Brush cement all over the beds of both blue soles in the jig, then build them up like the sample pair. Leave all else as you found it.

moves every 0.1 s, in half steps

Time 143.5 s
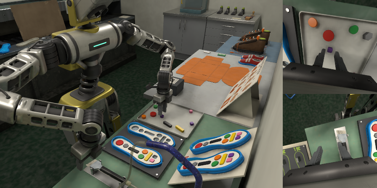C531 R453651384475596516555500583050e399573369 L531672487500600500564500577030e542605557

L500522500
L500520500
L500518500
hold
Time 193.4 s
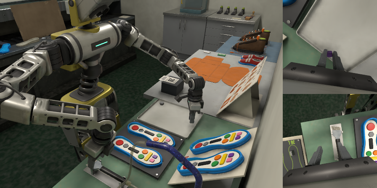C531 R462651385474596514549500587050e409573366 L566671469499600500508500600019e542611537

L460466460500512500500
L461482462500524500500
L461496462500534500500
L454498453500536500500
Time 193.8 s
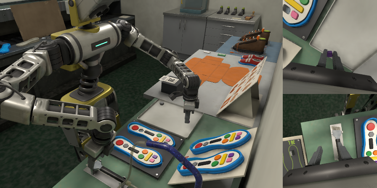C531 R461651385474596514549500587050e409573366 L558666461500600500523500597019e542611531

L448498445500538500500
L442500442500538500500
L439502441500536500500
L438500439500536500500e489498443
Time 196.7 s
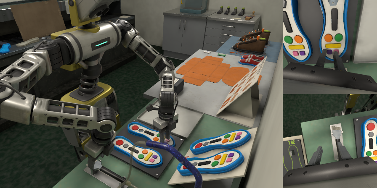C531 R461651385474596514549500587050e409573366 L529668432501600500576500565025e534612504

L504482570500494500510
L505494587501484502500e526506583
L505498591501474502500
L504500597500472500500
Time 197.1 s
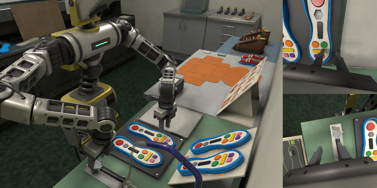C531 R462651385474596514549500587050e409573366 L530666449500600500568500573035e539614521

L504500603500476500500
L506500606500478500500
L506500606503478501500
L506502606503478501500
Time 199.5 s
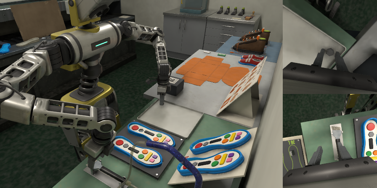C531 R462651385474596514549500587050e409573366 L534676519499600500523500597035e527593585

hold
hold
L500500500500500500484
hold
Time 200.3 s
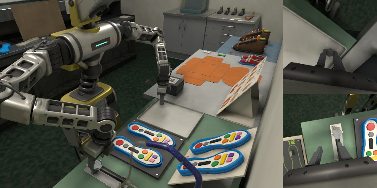C531 R462651385474596514549500587050e409573366 L534676519499600500523500597022e527593585

L498458496
L486452471e513496489
L472458440500498500500
L461474417500494500500
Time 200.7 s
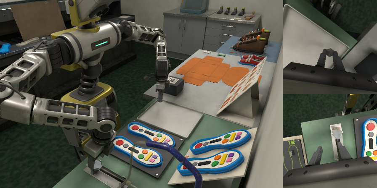C531 R461651385474596514549500587050e409573366 L530667511500600500522500598022e530593582

L455490406500492500500
L454498403500492500500
L454500400500492500500
L453500401500492500500
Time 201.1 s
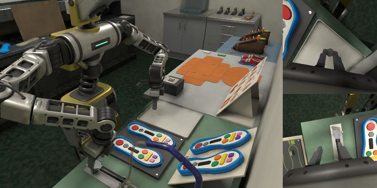C531 R462651385474596514549500587050e409573366 L520666490499600500516500599022e534611563

L453500401498494501500
L453500401498494501500e498546389
L453500401499494498500e492536386
L453500401499492498500e482532388
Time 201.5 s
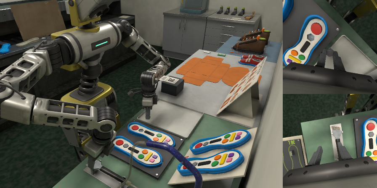C531 R462651385474596514549500587050e409573366 L510666468500600500511500599022e533622539

L454502407500490500500e475526396
L462508423e478516419
L474510444
L486508471
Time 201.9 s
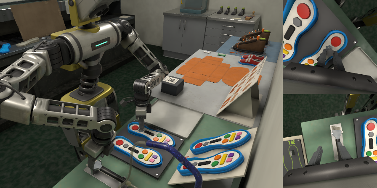C531 R462651385474596514549500587050e409573366 L503667454500600501507499600022e528626521

L496504491498500501500
hold
hold
L499508503
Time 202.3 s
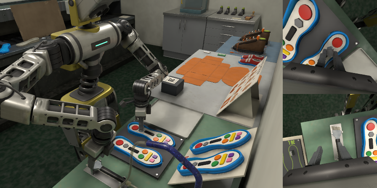C531 R462651385474596514549500587050e409573366 L502668453500600500507500600022e528626520

L499518503
L500520500
L500516500
L500512500
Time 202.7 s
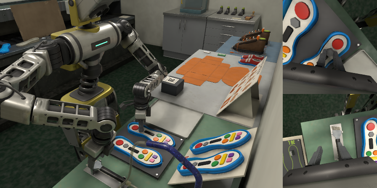C531 R461651385474596514549500587050e409573366 L502672454500600500507500600022e527627521

L500512500
hold
L500502500500502500510
L500500500500502500504
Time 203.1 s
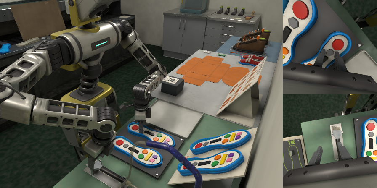C531 R461651385474596514549500587050e409573366 L502673454500600500508500600032e527627521

L500496500
L500480500
L501460502
L504438504e526474489
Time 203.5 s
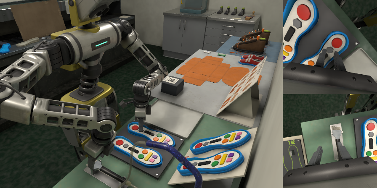C531 R461651385474596514549500587050e409573366 L502667454500600500508500600026e527626521

L514422511500500500540e552446492
L537426533500502500540e570422519
L559442555500506500540e573414553
L571456570500508500511e555428580
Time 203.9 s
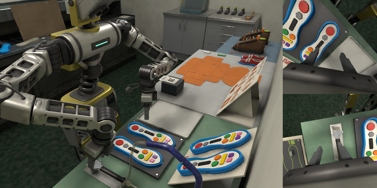C531 R461651385474596514549500587050e409573366 L512653462500600499511501599070e541612525

L574462572500510500500
L575464570501510502500
L574466568503508501500
L563472558502506499500
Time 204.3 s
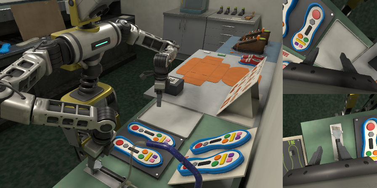C531 R462651385474596514549500587050e409573366 L527645477500600500517500599070e546602544

L546480542500504500500
L524488521500502500500
L508496507
hold
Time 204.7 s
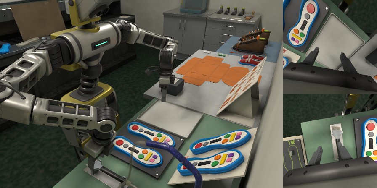C531 R461651385474596514549500587050e409573366 L532643481500600500518501598070e545598552

hold
hold
hold
hold
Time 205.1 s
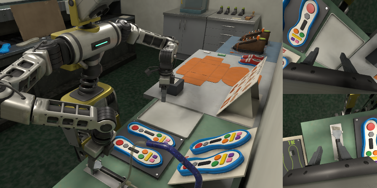C531 R461651385474596514549500587050e409573366 L532643481500600500518500598070e545598552

hold
hold
hold
hold
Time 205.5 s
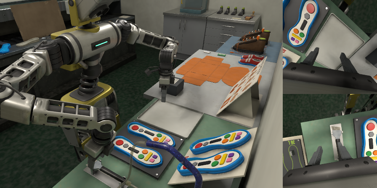C531 R461651385474596514549500587050e409573366 L532643481500600500518500598070e545598552

done
